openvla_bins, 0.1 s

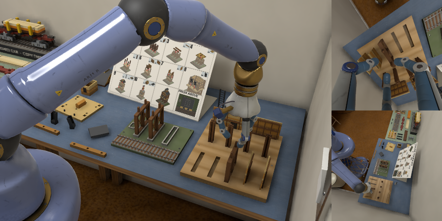R 202 74 963, -1 82 57, -10 -56 82, 40, tips 0 -29 146, 24 14 146, -24 14 146. Base. Camera 733, 1 -83 -56

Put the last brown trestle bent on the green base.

128 128 128 128 128 128 79 128 128 128 128 128 128 128 128 128 128 128 128
